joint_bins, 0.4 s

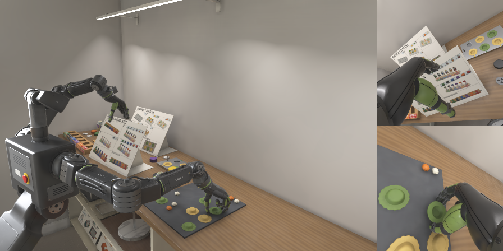R joints 76 95 -76 88 69 -60 38, 414 -648 26, 1 0 -100, 78 -63 0, 51, tips 15 12 125, 24 78 126, 6 78 126, -10 40 65, -21 40 59. L joints 133 15 -85 89 96 -97 75, 426 -12 317, 0 0 -100, -100 0 0, 96, tips 15 12 123, 21 -106 124, 4 -106 125, -13 -107 122, -28 -104 102. Torso joints 333. Base. Camera -457 -1135 645, 78 58 -25, 60 -80 3

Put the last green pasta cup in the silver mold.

136 125 142 128 134 110 111 95 129 129 127 128 127 127 128 127 127 128 128 127 128 128 128 128 128 128 128 128 128 128 255 128 128 128 128 128 128 128 128 128 128 128 128 128 128 128 128 128 128 128
